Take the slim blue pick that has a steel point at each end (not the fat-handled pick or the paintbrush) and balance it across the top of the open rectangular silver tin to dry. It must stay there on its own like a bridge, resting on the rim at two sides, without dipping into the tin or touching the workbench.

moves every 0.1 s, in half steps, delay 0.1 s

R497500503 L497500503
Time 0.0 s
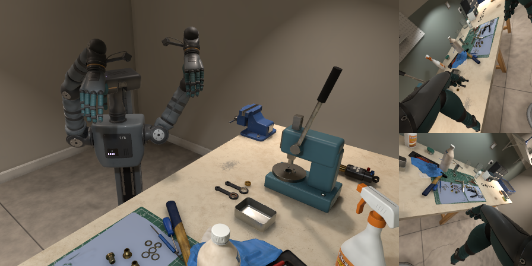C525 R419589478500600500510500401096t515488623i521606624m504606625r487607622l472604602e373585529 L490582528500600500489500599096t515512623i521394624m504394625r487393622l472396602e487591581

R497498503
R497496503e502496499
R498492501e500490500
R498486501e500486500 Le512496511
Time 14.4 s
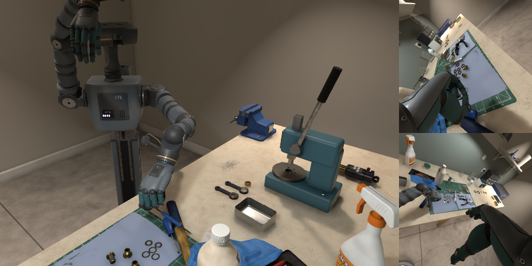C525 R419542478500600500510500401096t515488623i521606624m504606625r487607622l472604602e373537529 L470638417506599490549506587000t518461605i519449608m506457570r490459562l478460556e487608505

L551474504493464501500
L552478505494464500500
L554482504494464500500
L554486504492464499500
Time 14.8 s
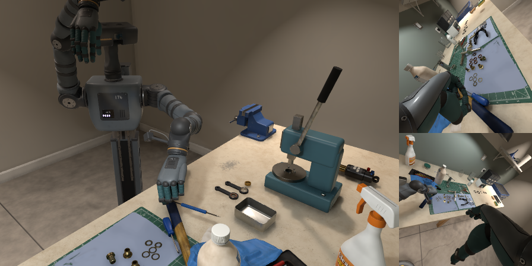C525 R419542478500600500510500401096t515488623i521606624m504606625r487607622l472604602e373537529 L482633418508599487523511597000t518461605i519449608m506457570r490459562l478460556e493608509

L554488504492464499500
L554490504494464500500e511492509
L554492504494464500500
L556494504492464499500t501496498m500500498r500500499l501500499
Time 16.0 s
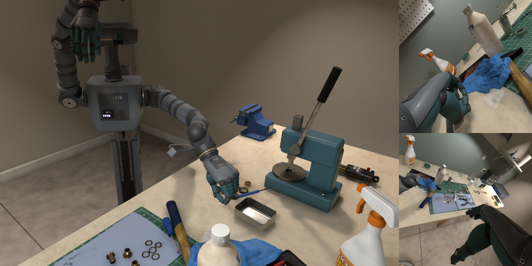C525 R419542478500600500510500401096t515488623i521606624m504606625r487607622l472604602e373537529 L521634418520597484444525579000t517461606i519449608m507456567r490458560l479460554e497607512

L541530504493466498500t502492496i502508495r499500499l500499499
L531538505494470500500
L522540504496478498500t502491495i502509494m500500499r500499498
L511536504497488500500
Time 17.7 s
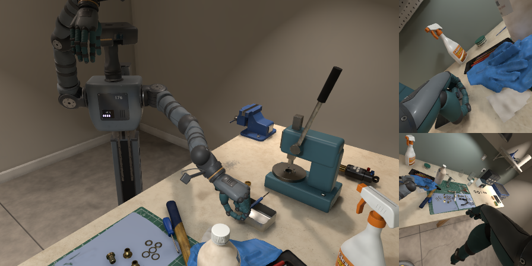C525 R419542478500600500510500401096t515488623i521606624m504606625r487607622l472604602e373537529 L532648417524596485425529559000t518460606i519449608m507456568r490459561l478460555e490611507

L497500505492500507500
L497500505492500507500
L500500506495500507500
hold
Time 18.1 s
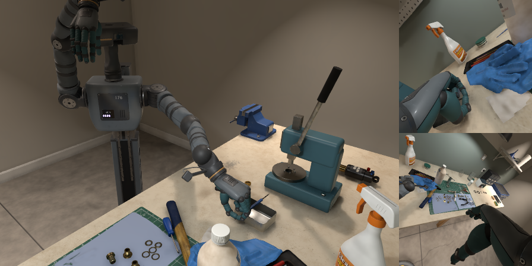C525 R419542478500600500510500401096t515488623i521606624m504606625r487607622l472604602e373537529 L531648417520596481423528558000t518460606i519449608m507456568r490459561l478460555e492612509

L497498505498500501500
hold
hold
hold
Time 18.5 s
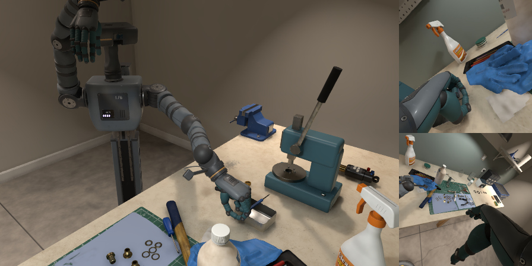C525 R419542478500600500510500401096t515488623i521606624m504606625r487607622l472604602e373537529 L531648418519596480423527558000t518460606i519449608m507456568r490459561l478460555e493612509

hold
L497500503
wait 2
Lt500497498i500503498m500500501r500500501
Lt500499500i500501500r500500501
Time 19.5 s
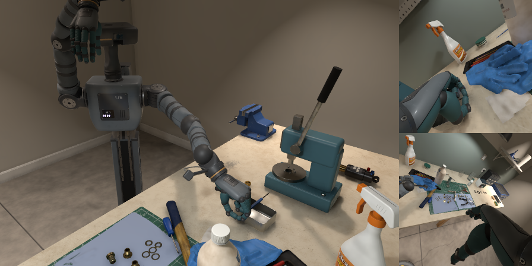C525 R419542478500600500510500401096t515488623i521606624m504606625r487607622l472604602e373537529 L531648417519596480423527558000t517461606i519448608m507456568r490459561l478460555e492612509

Lt500506500i499493500m500500501r500500501l500500501
Lt500511501i498488500m500500504r500500502l500500502
Lt499515501i498484500m500500505r500500503
Lt499511501i498487500l500500502
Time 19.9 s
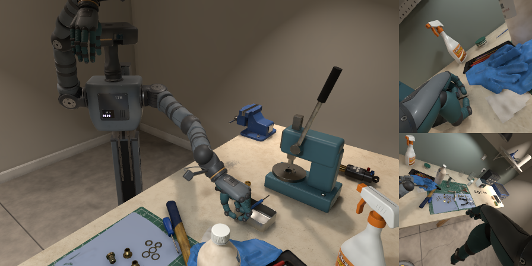C525 R419542478500600500510500401096t515488623i521606624m504606625r487607622l472604602e373537529 L531649417519596480423527558005t517468606i518441608m507456569r490459562l478460556e492612509

Lm499500502r500500502
Lt500501500r500500502l501500501
Lt500500499m500500501l501500501
Lr500500502
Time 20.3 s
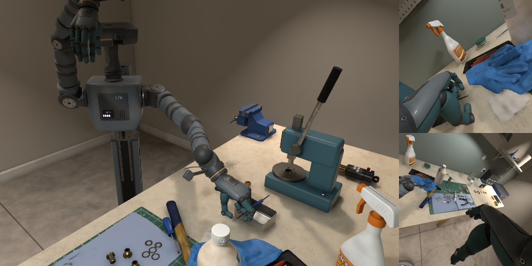C525 R419542478500600500510500401096t515488623i521606624m504606625r487607622l472604602e373537529 L531648417519596480423527558022t516478606i517428608m506456574r490459565l479460559e492612509

Ll500501501
hold
L495498504
L493492501
L489484496
L482470492
L477458491
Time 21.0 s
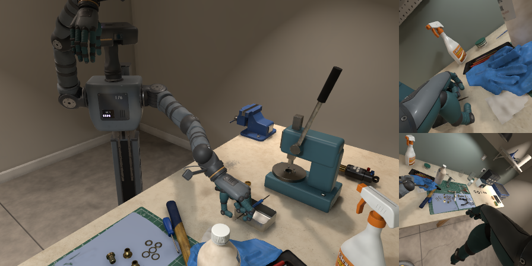C525 R419542478500600500510500401096t515488623i521606624m504606625r487607622l472604602e373537529 L531647417519596480423527558021t516478606i517428608m506456574r490460566l479461560e491611508

L476450497
L477450504
L478450508e503478500
L479450513e507478502
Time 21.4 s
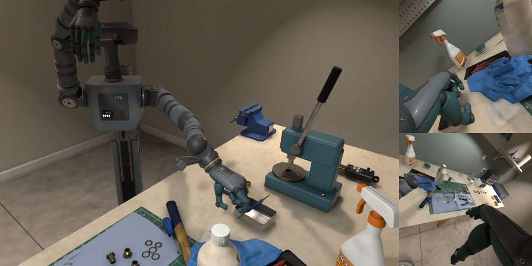C525 R419542478500600500510500401096t515488623i521606624m504606625r487607622l472604602e373537529 L526637415519596480423527558021t516478606i517428608m506456574r490460566l479461560e490607506

L478452517
L479454518
L483462517
L487474516
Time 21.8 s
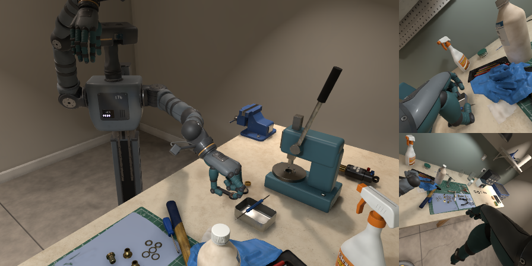C525 R419542478500600500511500401096t515488623i521606624m504606625r487607622l472604602e373537529 L522627417519596480423528558021t516478606i517428608m506456574r490459566l479461560e493603508

L491486511
hold
hold
hold
hold
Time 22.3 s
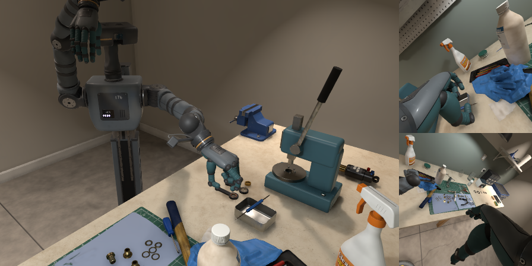C525 R419542478500600500510500401096t515488623i521606624m504606625r487607622l472604602e373537529 L521624419519596480423527558021t516478606i517428608m506456574r490459566l479461560e494603509

L497498503
L497498500
hold
hold
hold
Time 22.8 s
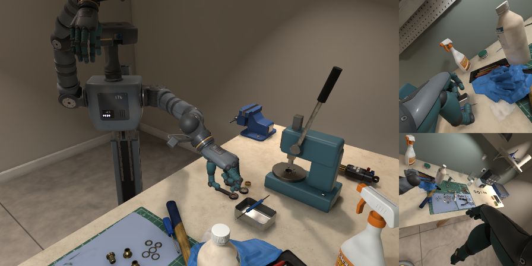C525 R419542478500600500510500401096t515488623i521606624m504606625r487607622l472604602e373537529 L521623419519596480423527558021t516478606i517428608m506456574r490459566l479461560e493603508

hold
hold
hold
hold
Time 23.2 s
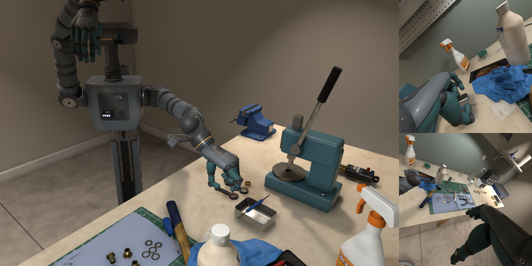C525 R419542478500600500510500401096t515488623i521606624m504606625r487607622l472604602e373537529 L521623419519596480423527558021t516478606i517428608m506456574r490459566l479461560e493603509

hold
hold
hold
hold
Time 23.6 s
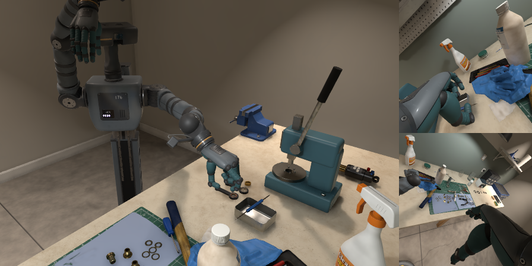C525 R419542478500600500510500401096t515488623i521606624m504606625r487607622l472604602e373537529 L521623419519596480423527558021t516478606i517428608m506456574r490459566l479461560e493603508

done
